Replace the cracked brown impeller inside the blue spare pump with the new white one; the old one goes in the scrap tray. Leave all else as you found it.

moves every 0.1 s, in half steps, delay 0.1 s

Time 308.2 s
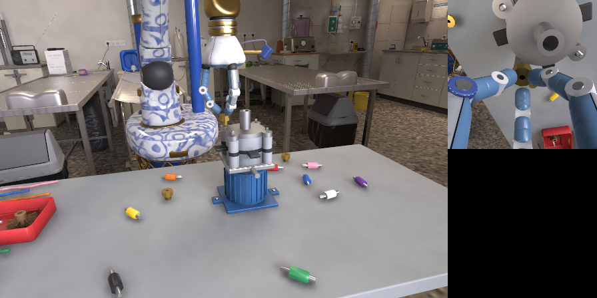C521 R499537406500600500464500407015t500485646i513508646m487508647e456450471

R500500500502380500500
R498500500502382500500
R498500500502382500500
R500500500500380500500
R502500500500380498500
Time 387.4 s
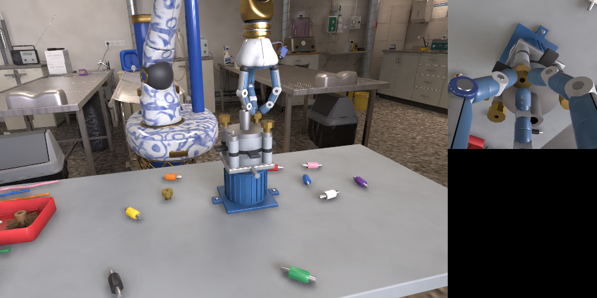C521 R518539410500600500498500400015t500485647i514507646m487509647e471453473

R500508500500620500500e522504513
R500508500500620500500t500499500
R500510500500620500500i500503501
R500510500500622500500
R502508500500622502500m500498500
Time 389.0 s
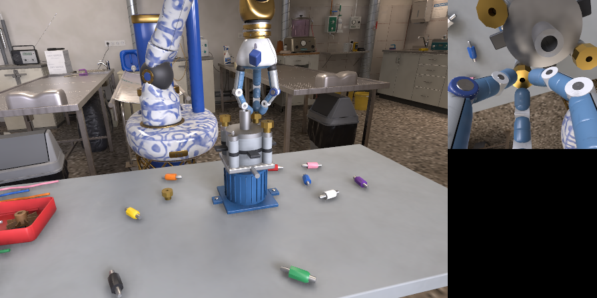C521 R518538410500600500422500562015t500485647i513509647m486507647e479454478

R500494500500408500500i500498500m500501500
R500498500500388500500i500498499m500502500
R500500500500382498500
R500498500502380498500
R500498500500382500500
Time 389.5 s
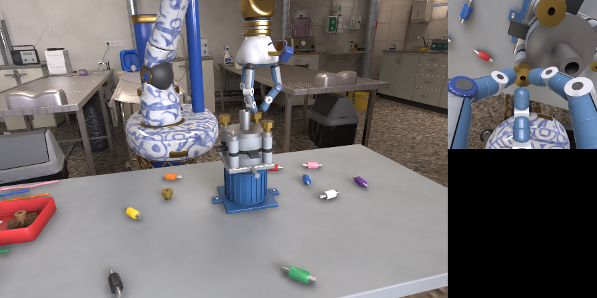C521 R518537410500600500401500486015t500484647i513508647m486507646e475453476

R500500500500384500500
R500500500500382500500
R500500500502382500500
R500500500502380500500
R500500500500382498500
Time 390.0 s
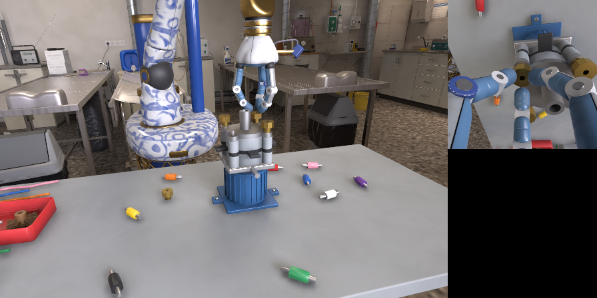C521 R518537410500600500470500404015t500484647i513508646m486507646e471453473

R500500500500382498500
R500500500502384500500
R500500500502382500500
R498500500500384500500
R498498502500380500500
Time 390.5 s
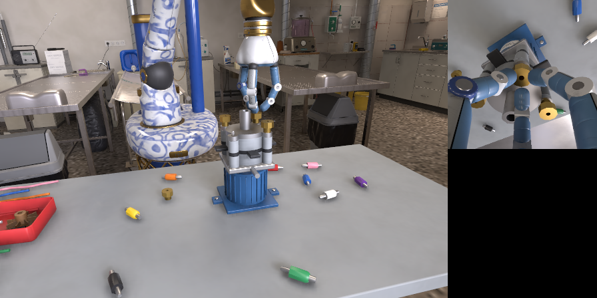C521 R518537410500600500580500440015t500484647i513508646m486507646e467453470

R500500500500380500500e495500495
R502500500500382500500
R502500500502382500500
R498500500502380500500
R500500500500382500500
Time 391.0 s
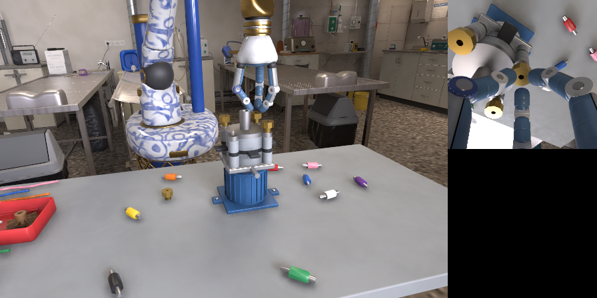C521 R518537410500600500593500537015t500484647i513508646m486507646e466453469

R500500502500392500500
R500510500500432500500
R500518500500484500500
R500514500500546500500
R498510500500596500500t500501500
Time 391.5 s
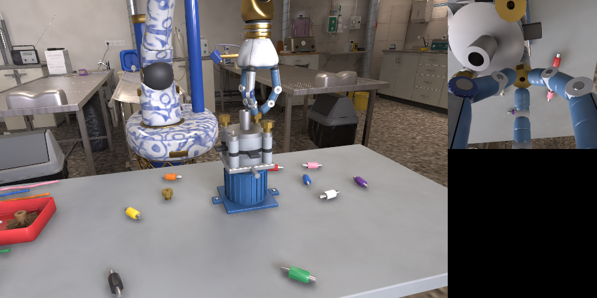C521 R518539410500600500548500588015t500484647i514507646m487507646e464453467

R498510500500618500500m500501501
R498510500500622500500i500501501
R500510500500620500500
R500510500500622502500
R500510502502624502500m500500501
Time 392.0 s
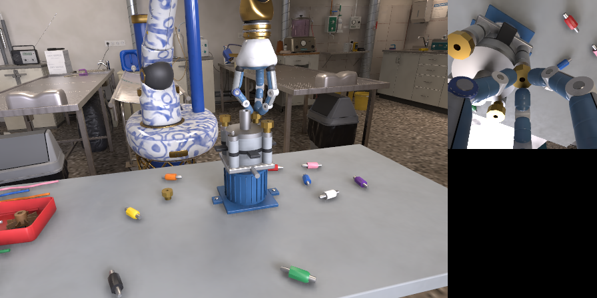C521 R518539410501600499599499511015t500485647i514507646m487508646e466453469

R500510502502624500500
R500512502500622500500i500501501m500500501
R500512502500620500500
R500512500500620500500
R500512500502620500500i500502501e522504511
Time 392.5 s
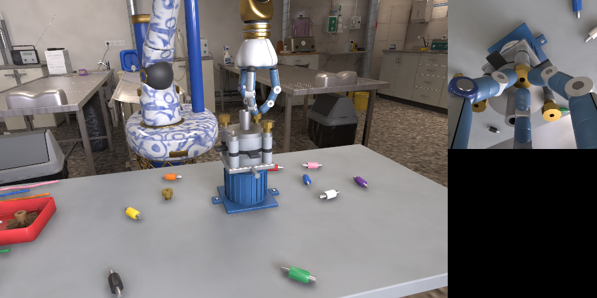C521 R518539410500600499542499409015t500485647i514507646m487508646e470453472

R502512502502622500500
R502512502500622500500
R502512500500622500500i499502502
R502512500502620500500m499499502
R502512500502620500500t500499499
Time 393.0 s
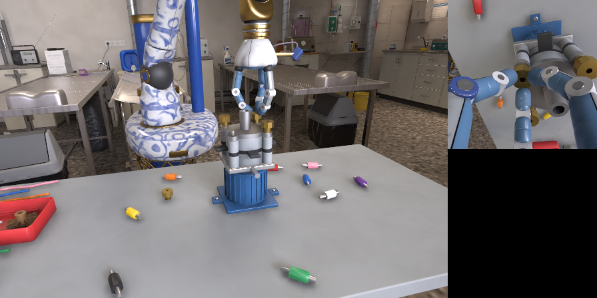C521 R518539410500600500436500423015t500485647i513507647m487509647e474453475

R500512500500622500500i500502501m499498501
R500514500500622500500
R502514500500620500500t500500501
R502512500500620500500
R502512500500614500500
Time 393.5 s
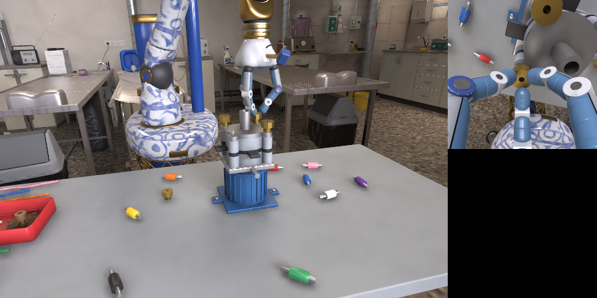C521 R517539410500600500403500524015t500484646i513507647m486508647e478454478

R502512500500572500500i501503501
hold
R500512500502506500500
Ri500504501
hold
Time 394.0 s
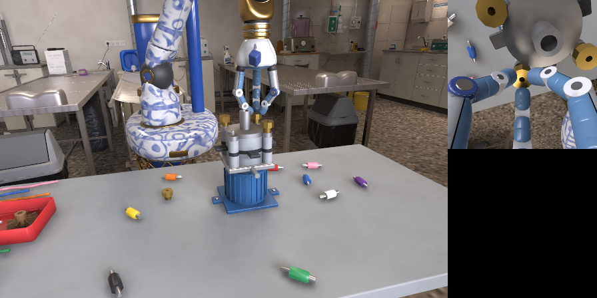C521 R517539410500600500422500562015t500484647i513507647m487508647e479455478

Rm499498500
R502502500
R502494500500494500500
R500494500500452500500t500500499i501503500
R498496500500406500500i501500500m501501500
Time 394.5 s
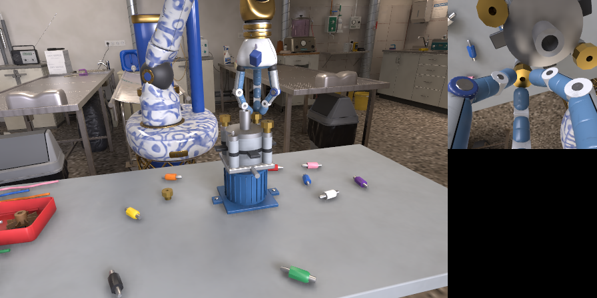C521 R518538410500600500417500556016t500484647i513511648m486506647e478454478

R500498498500386500500i500497499
R502498498500382498500t500500501
R500500500500380498500t500500501m500501500
R498500500500380498500
R500500500500384500500
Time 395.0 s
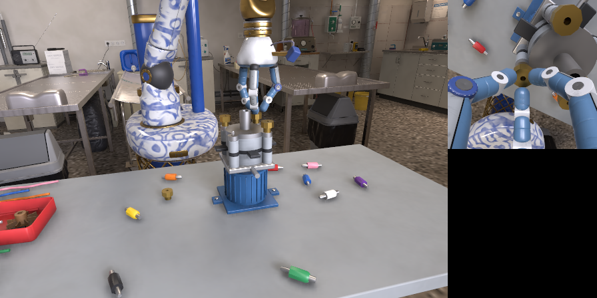C521 R518538410500600500411500454015t500484647i513508647m487508647e474453475

R500502500500390500500
R500508502502430500500
R498514500500484500500
R500512500500548500500
R500512500500596500500e520506510
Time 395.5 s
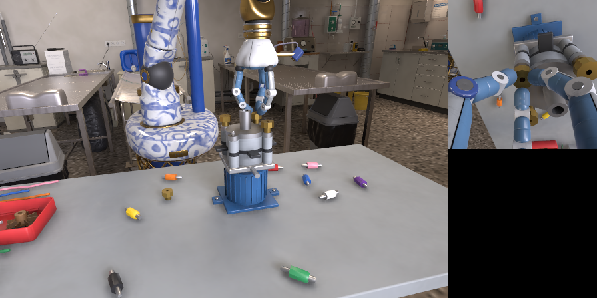C521 R518539410500600500455500411015t500484647i513507646m486507646e472453474

R502512500500616500500
R502510500500620500500
R500510500500620500500i499502501
R500510500500622500500t500500499m499498501
R500510500500622500500m498497501
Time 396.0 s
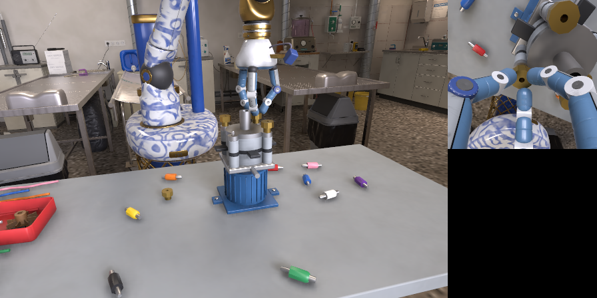C521 R518539410500600500400500502015t500484647i514506646m488510646e477454477

R502510500500614500500i499503500m497496501
R502510500500572500500
Ri499504501
R502510500500506500500i498501500m497494501
Rt500504499i493496497m503493498
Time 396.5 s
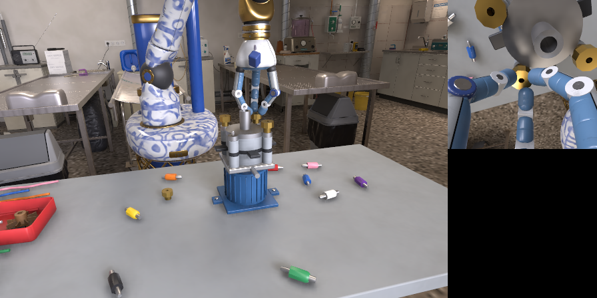C521 R517539410500600500421500562015t500484646i514508647m489511646e479455479

R502508498t500505498i492495496m505493497
R502504498t500503499i495496497m503495498
R502496498t500499500i500499499m498497500
R500474498500498500500t500496502i503501501m496499501
R492454498500490500500t500495502i505502501m494499501
R464460495500456500500t500491501i509505501m490503501
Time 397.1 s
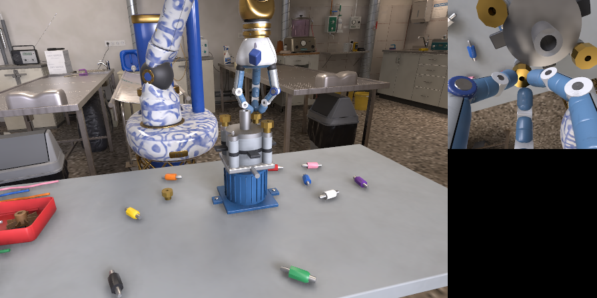C521 R518537410500600500421500561014t500485646i512507646m488509646e479454479

R439476489500420500500m492503500
R423488486502400500500
R421496487502394500500
R421500485500394500500
R419500485500392500500
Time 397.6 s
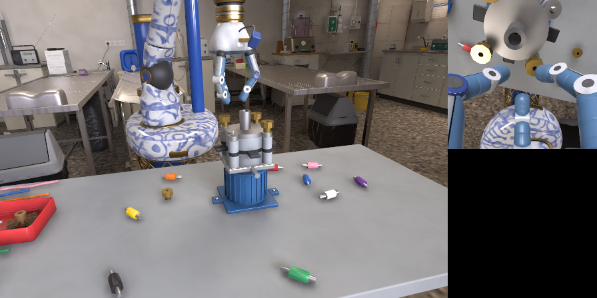C521 R499531407500600500401500484033t500476647i521512647m479512646e465449479

R417498487500390500500
R419500487500390500500
R423504486500392502500
R429508487500392502500
R439522489502392500500
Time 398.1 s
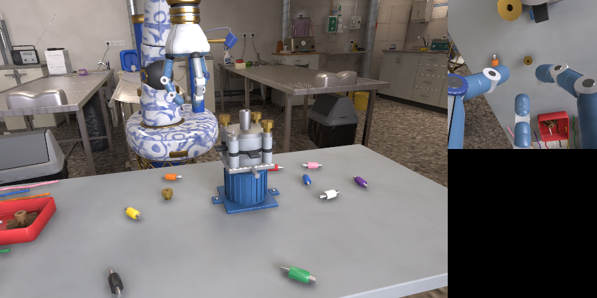C521 R479531403500600499454500411033t500476647i521512647m479512646e457447479

R451536492502392500500
R467554493500390500500
R478568495500390500500
R484576497500392500500
R488578499500394500500e510512471
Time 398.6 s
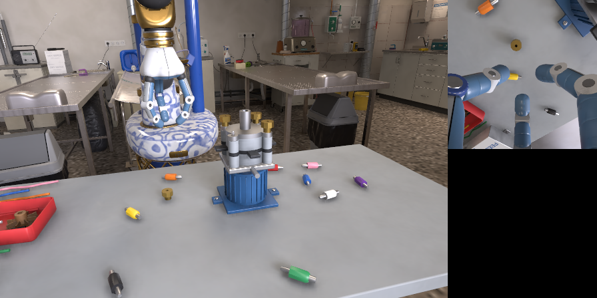C521 R467543401500600500554500416033t500476647i521512647m479512646e455448475

R488580499498390500500e509514467
R488580499498392500500
R488576499500398500500
R490566498500408500500
R492550498498430500500
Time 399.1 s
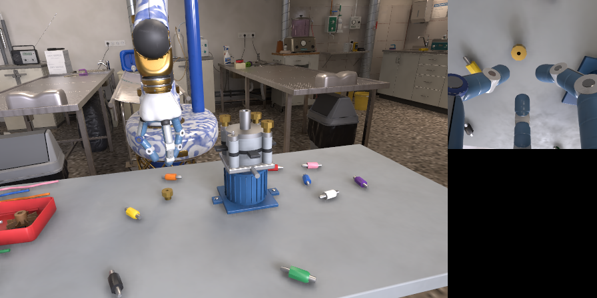C521 R464567401500600501600500508033t500476647i521512647m479512646e455453462

R494532499498452500500
R498516502500476500500
R500504502500494500500
hold
hold
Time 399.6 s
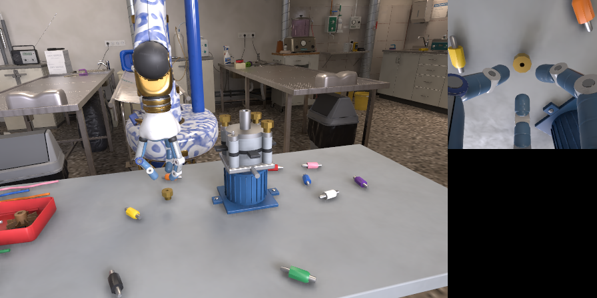C521 R463573401500600500593500538033t500476647i521512647m479512646e455455460

R500522498
R500546500
R500552500
R500542500t500503500i497498500m502499500
R500528500t500505500i495497500m504498500
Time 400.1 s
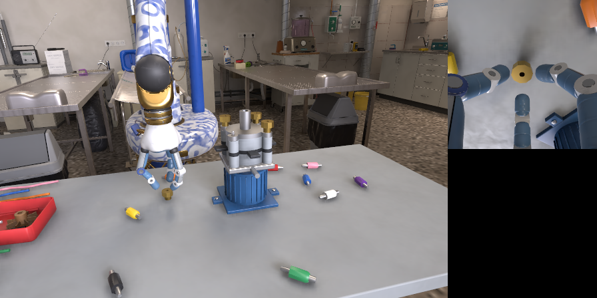C521 R463582400500600500593500537033t500476647i521512647m479512646e456459453

R500514500t500505500
R500506500t500505500i495497500m504498500
Rt500505500i495497500m504498500
R500500500t500500499i499500500m502499500
Rt500505497i493496496m506496497
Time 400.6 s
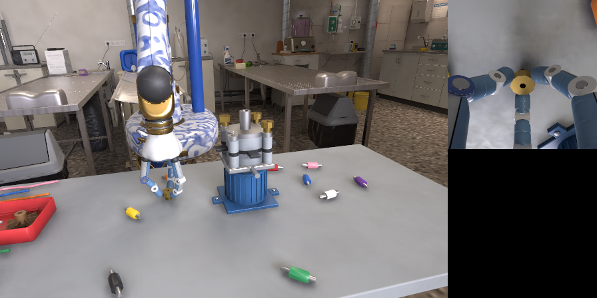C521 R463585400500600500593500537023t500482647i517510648m483510647e456460452

R500496500t500510495i487492492m512493493
R500470500500498500500i487493493
R502440500500494500500i488494494m511494494
R506412499498482500500
R511396496500470500500t500510496i487493494m513493494
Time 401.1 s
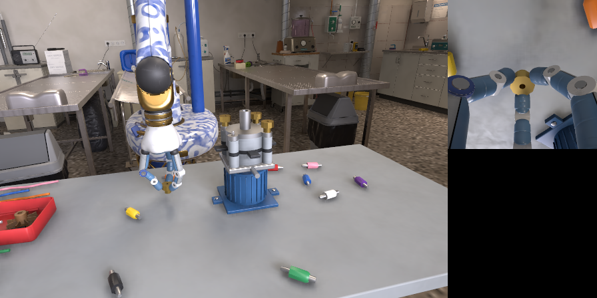C521 R463576401500600500591500541020t500483646i515509646m483510646e454455460

R513384495502462500500t500511495i486492492m514492492
R515382495502458500500t500512494i484491491m516490491
R515380495500456500500
R520384492500456500500
R544394487502452500500
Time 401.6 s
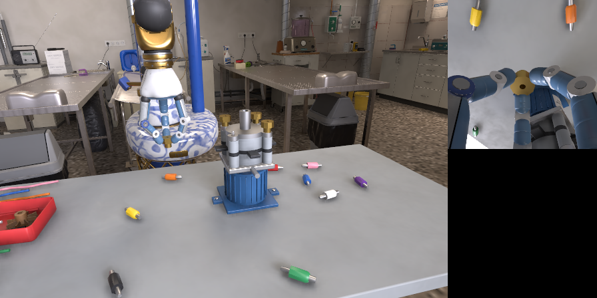C521 R467544399500600499570501571020t500483646i515508646m483510646e450448473

R568416479502450500500
R594446473502450500500
R609476468502452498500e543524452
R611494466500456498500
R602502470500462500500
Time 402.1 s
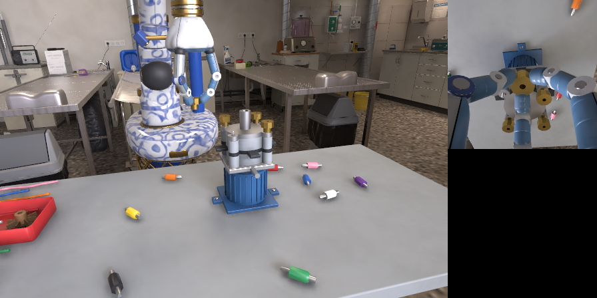C521 R490528393500600500532500595020t500483646i515508646m483510646e458453465

R576514479500474500500
R550528486498484498500
R522532494498492498500
R506532499
R502522500t500510496i486494493m514492493
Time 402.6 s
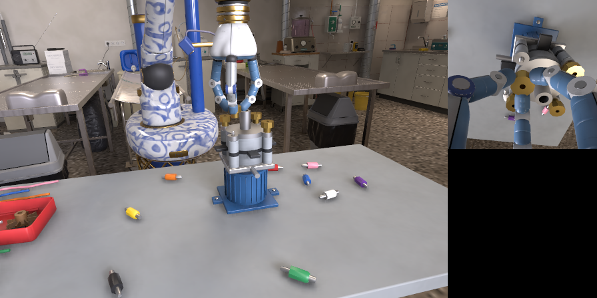C521 R504534389499600500514500599020t500483646i515508646m483510646e464458458

Rt500508497i488495495m511493495
hold
hold
R498500500i489494494m512493494
R495500497
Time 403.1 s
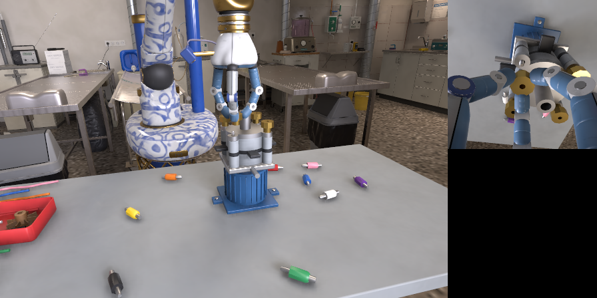C521 R504536389500600500514500599020t500483646i515509647m483510646e464458458

R493502496
R493502496
R494504499
R496506499
R498510500
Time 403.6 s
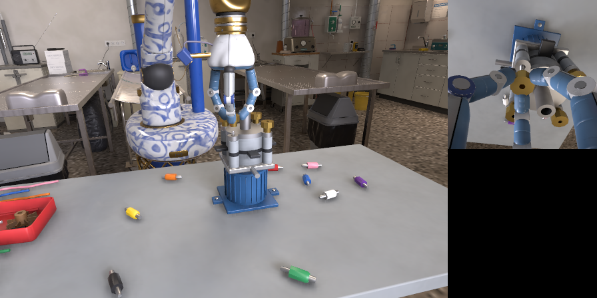C521 R503537388500600500514500599020t500483646i515509646m483510646e463458457

R498510500
R500510500
R500510500
R500510500
R500508500
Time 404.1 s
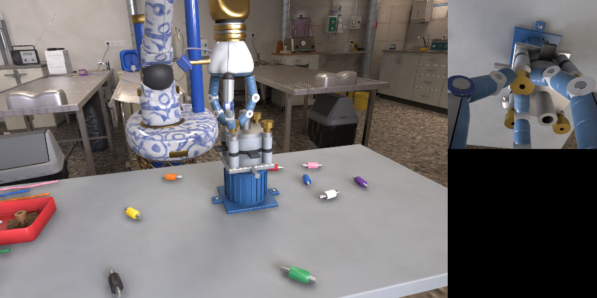C521 R503540388500600500514500599020t500483646i515509646m483510646e463458457

hold
Rt500509496i488494494m514493493
Rt500511495i486493493m516492492
Rt500512494i485492491m517491490
R500500500500534500500m517491491
R500500500500584500500
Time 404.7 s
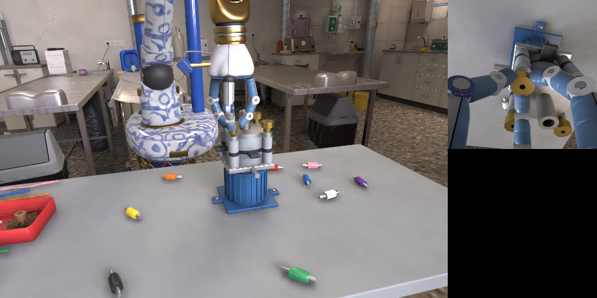C521 R503540388500600500517500598020t500483646i515509646m483510646e463458457

R498500500500610500500i484492492
R498500500500616500500t500510495i485493492m514491492
R500500500500582500500t500504498i493497497m507496497
R500500500500536500500t500499500i499500500m500499500
Rt500499500i500501500m499500500
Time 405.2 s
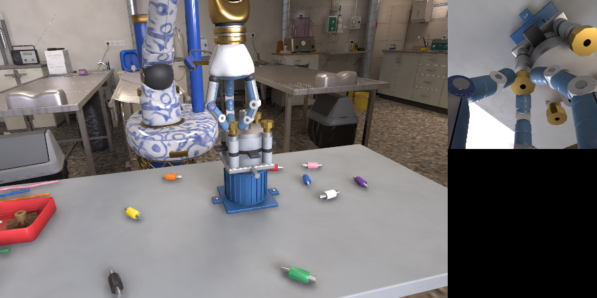C521 R503540388500600500585500552021t500483646i516508646m484511646e466458459

Rt500498500i501501500m498500500
Rt500498500i501501500m498501500
Rt500498500m498501500
Ri501501499
Rm500499500
R500490500m501499500
R504480503500498500500i500501500m500499500
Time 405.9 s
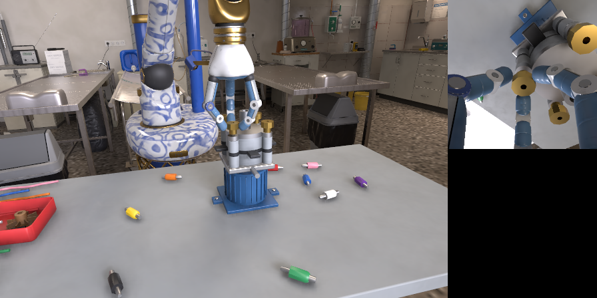C521 R503540388500600500586500551027t500479646i519510646m481512646e466458459

R504478503500466500500t500504501i497499501m503497501
R502484500500420500500
R498492500500392500500t500504500i497498500m504497500
R500498500500386500500
R500500500500386500500t500505498i494496497m507496497
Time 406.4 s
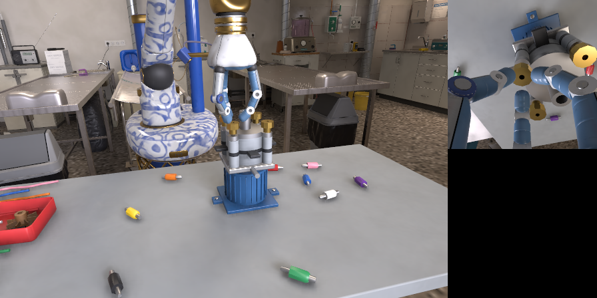C521 R503536388500600500551500586020t500483647i516509647m484509647e464458458

R500500500500388500500t500501500i498499500m502499500e491500494
R500506500500420500500t500503499i496498499m505497498
R502516500500468500500t500498501i502501501m499501501
R500516500500528500500i500500501
R498510500500584500500
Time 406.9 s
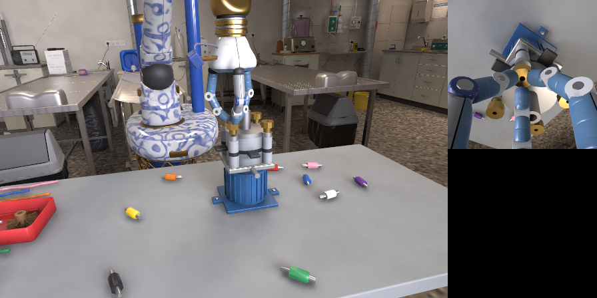C521 R503538388500600500477500597011t500486646i513507645m489506645e462458457

R500510500500614500500i501502502m497502502
R500510500500622500500
R500510500500622500500i502503502m496502502
R500510500500620500500i503503503m496503503
R500510500502620500500i503504503
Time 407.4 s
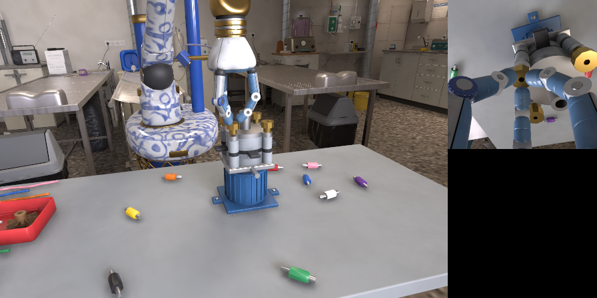C521 R503538388501600499573500568012t500484647i512506645m488507645e466457459

R500510500502622500500i504504503m496503503
R500512498500622502500m495503503e527504510
R500512500500620502500i505505503e527506510
R500512500502620500500e523506507
R498512500502620500500m494502503
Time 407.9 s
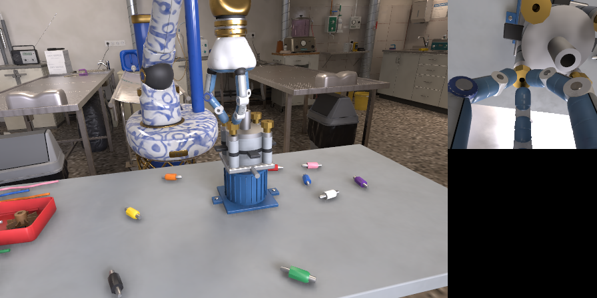C521 R503537388500600499593499464013t500484647i511506646m488508646e471458462

R500512500502620500500i506505504
R500512500500620500500m493502504
R500512500502620502500
R498512500502622500500i507505504m492502504
R498514498502622500500
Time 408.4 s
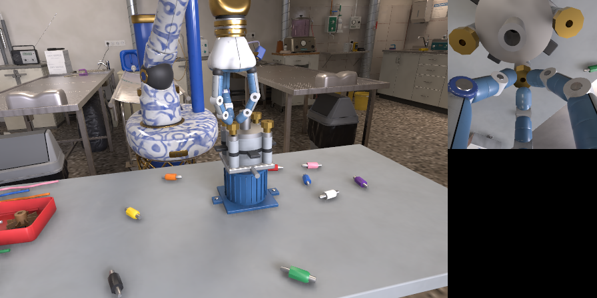C521 R503537388500600499519499402013t500484647i512507646m489509646e475459463

R498514500502622500500m491501504
R498514500502620502500i507506504e529510510
R498514500502620502500m490501504e530512510
R500514500502620500500i508506504m489502504e529512508
R498514500500622500500i508507504e527514508
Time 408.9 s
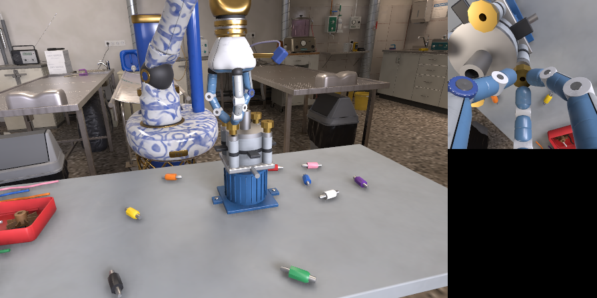C521 R503537388500600500413500450013t500484647i512507646m489507646e482461466

R498514502500622500500m488502504e527514508
R500514502502620500500
R500514500502620500500i509508504
R500514500502620500500m487503504
R500512500500586500500i510509504
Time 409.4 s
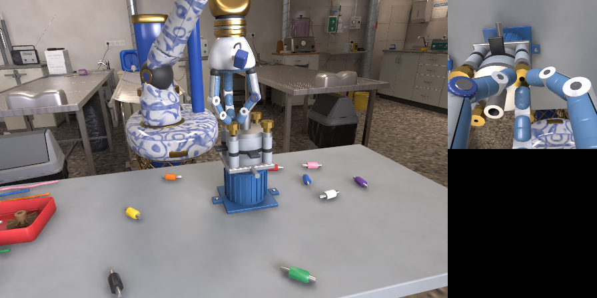C521 R503538388500600500417501556012t500484647i512506646m488507646e489465468

R500512500500540500500m487504504
Rm487504504
Ri499499499
Ri494495497m487505505
R502504500i493494497m487505506
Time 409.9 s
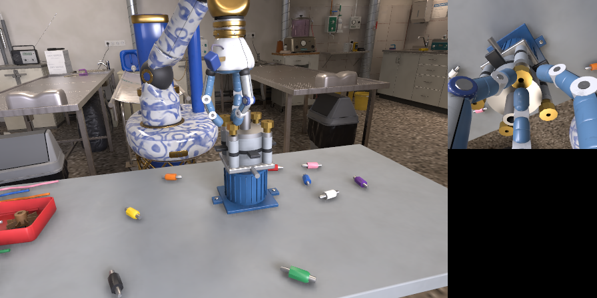C521 R503538388500600500436501577020t500484647i519513649m487506645e490465468

R502494500500500500500t500502499i494495497m495503503
R502492502500466500500t500499500i498498499m498502502
R502496502500416500500t500500501m504500499
R500498500500390500500t500499500m505499498
R500498498500382500500m503499499e479488494
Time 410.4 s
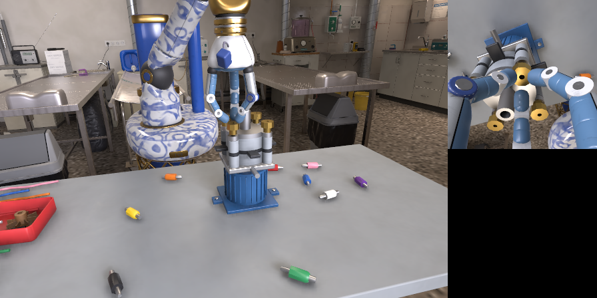C521 R503537388500600500416500554017t500484647i513508646m483509648e488464468

R500498500500382500500
R500500500500382500500
R498500500500382498500
R498500500500382498500
R500500500500382500500
